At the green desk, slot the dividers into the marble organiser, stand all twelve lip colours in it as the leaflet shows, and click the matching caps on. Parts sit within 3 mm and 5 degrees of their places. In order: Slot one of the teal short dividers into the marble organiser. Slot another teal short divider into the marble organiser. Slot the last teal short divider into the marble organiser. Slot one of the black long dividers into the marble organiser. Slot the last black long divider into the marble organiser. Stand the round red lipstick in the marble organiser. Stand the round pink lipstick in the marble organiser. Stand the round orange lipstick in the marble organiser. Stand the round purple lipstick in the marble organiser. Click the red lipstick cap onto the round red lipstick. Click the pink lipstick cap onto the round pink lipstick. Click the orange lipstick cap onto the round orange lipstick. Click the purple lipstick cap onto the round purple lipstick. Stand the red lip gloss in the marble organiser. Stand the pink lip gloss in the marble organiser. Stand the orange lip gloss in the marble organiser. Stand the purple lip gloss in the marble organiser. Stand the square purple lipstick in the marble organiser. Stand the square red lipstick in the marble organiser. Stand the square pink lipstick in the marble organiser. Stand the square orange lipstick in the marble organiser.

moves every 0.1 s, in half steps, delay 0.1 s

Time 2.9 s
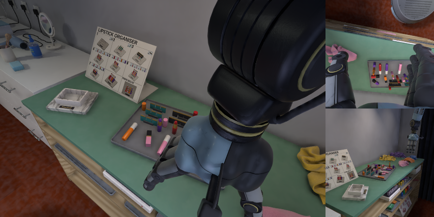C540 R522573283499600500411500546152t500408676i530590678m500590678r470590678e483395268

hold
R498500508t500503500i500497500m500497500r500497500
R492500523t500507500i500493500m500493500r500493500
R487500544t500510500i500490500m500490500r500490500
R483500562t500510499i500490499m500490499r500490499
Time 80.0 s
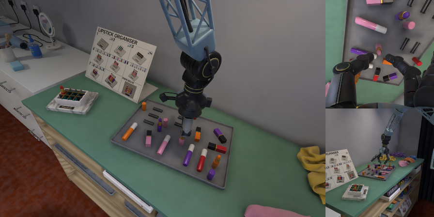C540 R529612361501600506511494599028t500473676i530624657m500524678r470625657e472451316

R501536502
R500540502498500500500
R498536500
R500526500500500500500
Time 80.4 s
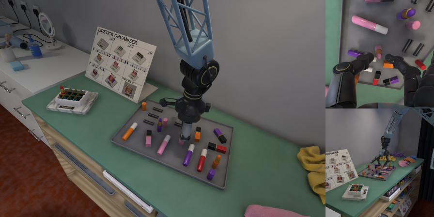C540 R529619361500600505511495599028t500473676i530625657m500524678r470625657e474456318

R500512500
R500504500
hold
hold
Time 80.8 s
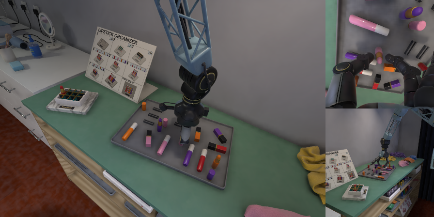C540 R529623362500600505511495599028t500473676i530625657m500524678r470625657e476458319

Rt500502500m500498500
Rt500505500m500495500
Rt500505500m500495500
Rt500505500m500495500
Rt500505500m500495500
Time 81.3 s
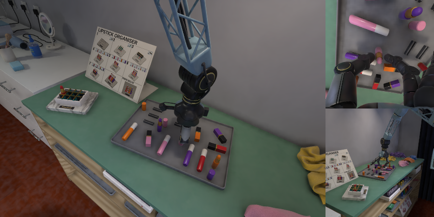C540 R529623362500600505511495599020t500477676i530625657m500520678r470625657e476458319

Rt500505500m500495500
Rt500502500m500498500
Rt500503499i500499501m500494498r500498501
Rt500507497i500493506m500489495r500493506
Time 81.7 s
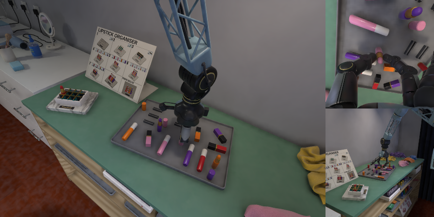C540 R529623362500600505511495599014t500480676i530625657m500517679r470625657e476458319

Rt500510496m500485493r500493506
R498496500t500509496i500492506r500492506
R494482501t500510496i500492506m500485494r500492506
R483468502i500492506r500492506
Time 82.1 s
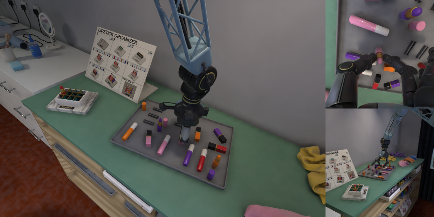C540 R529622362500600505511495599012t500481676i530616664m500516678r470616664e475458319

R453464509i500492505r500492505
R422464518i500492505r500492505
R402470523i500492505r500492505
R397478526i500492505r500492505
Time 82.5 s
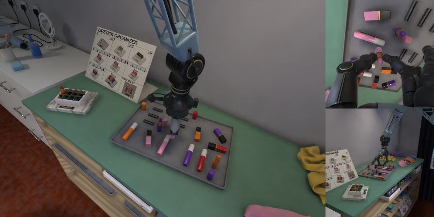C540 R516615364501600506512494599012t500481676i530607670m500516678r470606670e468450320

R394484528i500492504r500492504
R393484532
R393486533i500496502r500495502
R394488536i500496502r500497501
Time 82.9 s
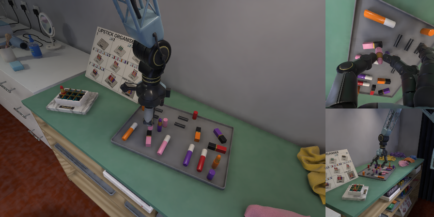C540 R493611371501600506512494599012t500481676i530598675m500516678r470597675e455442325

R396488538
R396488538
R396490538
R399492541
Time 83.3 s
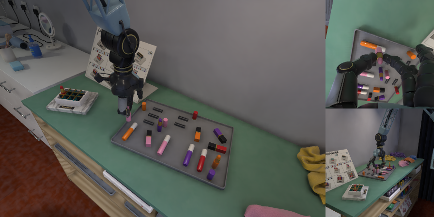C540 R470608379501600505512495599012t500481676i530595677m500516678r470595676e440437332

R399492543
R398492545
R398492545
R398492547
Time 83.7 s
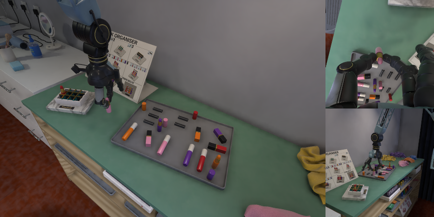C540 R448607389501600505512495599012t500481676i530595677m500516678r470595676e425434338

R399492549e419498528
R401494550
R403496552
R404496555
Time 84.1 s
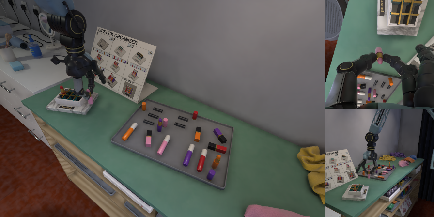C540 R426605399501600505512495599012t500481676i530595677m500516678r470595676e408434344

R404496557502502500500
R406496557
R412500557
R423504555
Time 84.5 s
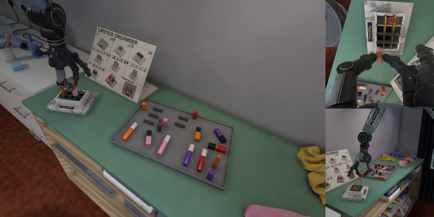C540 R406605412501600505513494599012t500481676i530595677m500516678r470595676e392436349

R444510542
R467514527
R485510511
hold
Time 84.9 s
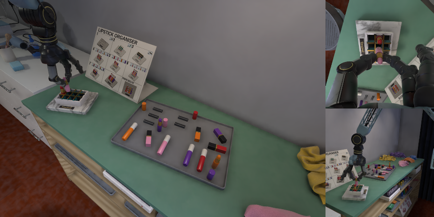C540 R395607420501600505513495599012t500481676i530595677m500516678r470595676e383441353

hold
R502498500
R502500500
R502510500
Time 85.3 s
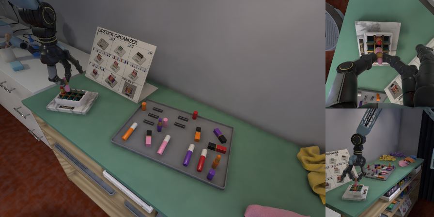C540 R395607420501600506513494599012t500481676i530595677m500516678r470595676e383441354

R502520499501500502500
R502526500
R500526500
R498530500
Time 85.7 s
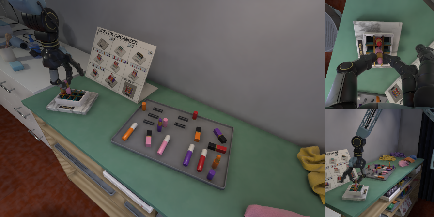C540 R395612420500600506513494599012t500481676i530595677m500516678r470595676e385443356

R500534498
R502532499
R500526500
R500516500
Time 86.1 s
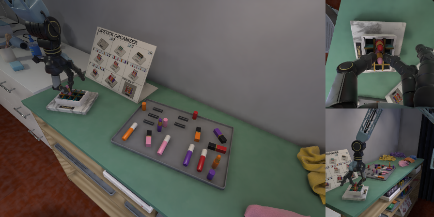C540 R395618420500600506513494599012t500481676i530595677m500516678r470595676e386448359

R500504500
hold
hold
Rt500507497m500489496
Rt500502499m500496499
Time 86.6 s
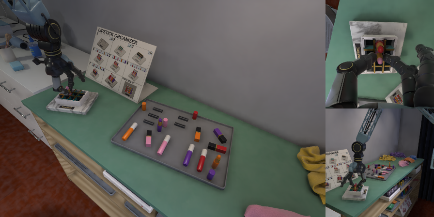C540 R395620420500600506513494599012t500481676i530595677m500516678r470595676e386449360

Rt500499500m500501500
hold
Rt500499500m500501500
Rt500499500
Rt500497500m500502500
Rt500494500i500510495m500506500r500510495
Ri500517491r500517491
Ri500523486r500517490
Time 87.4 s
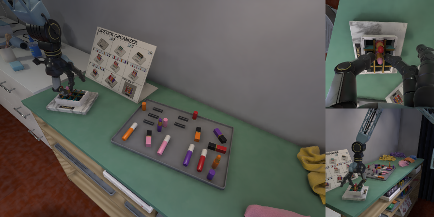C540 R395620420500600506513494599022t500476676i530599674m500521678r470600674e386449360

Ri500519487r500516490
Rr500513491
R500496500i500507494r500510492
R502480500
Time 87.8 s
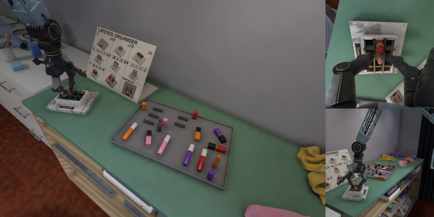C540 R395620420500600506513494599027t500474676i530621660m500524678r470621661e386449360

R507464496r500503497
R536460480r500505496
R571466464i500501499
R591474454r500503497
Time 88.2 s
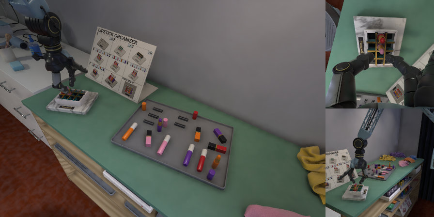C540 R400613417500600507513493599027t500474676i530624658m500524678r470623658e388444356

R597484450
R597490450
R601492451i500502498
R601494449498500500500
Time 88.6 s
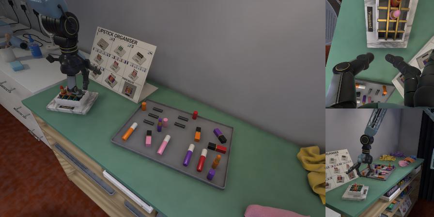C540 R421609407500600507512493599027t500474676i530623659m500524678r470625657e403438350

R599494448
R599496450e562494472
R601496451e563496470
R601498449e565498469
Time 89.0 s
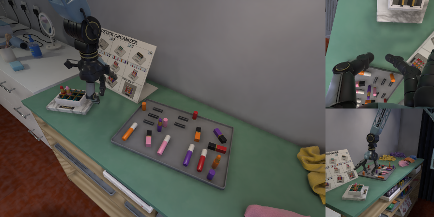C540 R443608396500600506512494599027t500474676i530623659m500524678r470625657e418436344

R599498448
R599498448
R599498450i500503497
R599500448
